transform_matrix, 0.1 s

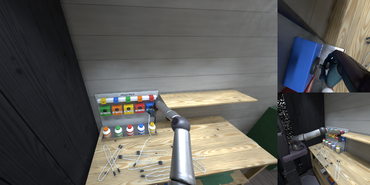R 819 -69 233, 47 68 -57, 0 -64 -77, 1, tips 17 35 106, 18 56 109, 7 45 63, -10 43 56, -22 41 51. Base. Camera 33 141 929, 87 -11 -47, -13 -99 0
matrix: 0.884 0.001 0.467 0.819 -0.358 -0.641 0.679 -0.069 0.300 -0.768 -0.566 0.233; gripper: 0.001; thumb: 0.017 0.035 0.106; index: 0.018 0.056 0.109; middle: 0.007 0.045 0.063; ring: -0.010 0.043 0.056; little: -0.022 0.041 0.051
base: 0.000 0.000 0.000

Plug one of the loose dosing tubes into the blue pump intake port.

matrix: 0.882 0.080 0.464 0.817 -0.312 -0.638 0.704 -0.071 0.353 -0.766 -0.538 0.234; gripper: 0.000; thumb: 0.018 0.043 0.102; index: 0.020 0.047 0.104; ring: -0.011 0.043 0.056; little: -0.021 0.041 0.051
